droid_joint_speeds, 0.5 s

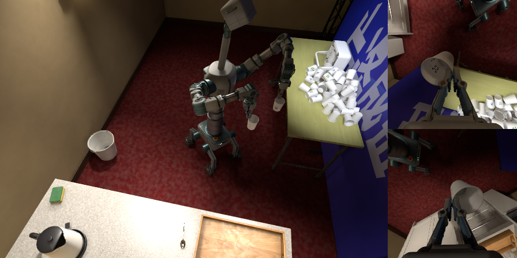R joints 126 29 -89 103 112 -94 145, 450 -73 355, 15 7 -99, 92 34 16, 3. L joints -12 134 39 113 132 -76 99, 420 233 358, 12 -8 -99, -81 56 -15, 3. Torso joints 272. Base. Camera 1125 -905 1534, -52 31 -80, 52 86 -1

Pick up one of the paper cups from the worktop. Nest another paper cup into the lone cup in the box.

[0.00, 0.04, 0.00, 0.03, 0.00, 0.00, -0.01, 1.00, 0.00, 0.03, 0.02, 0.00, 0.01, 0.01, 0.02, 1.00, 0.000, -0.016, 0.276, 0.267]
